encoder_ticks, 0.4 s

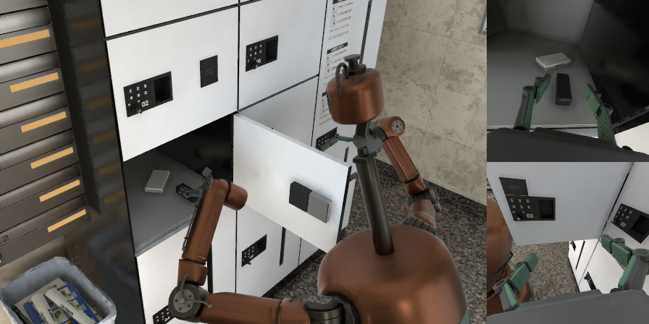R joints 36 69 37 108 -50 86 -52, 526 -287 969, 27 90 -33, 93 -15 34, 138. L joints 88 47 -26 103 -148 80 41, 877 71 876, 90 -17 -39, -19 -98 0, 80. Torso joints 59. Camera -218 990 1896, 57 -62 -54, -72 -69 2
2457,2834,2475,3281,1476,3029,1452,138,3048,2580,1748,3219,366,2957,2516,80,59

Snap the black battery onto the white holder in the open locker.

2457,2833,2474,3281,1476,3029,1451,138,3049,2563,1735,3211,324,2963,2542,74,59
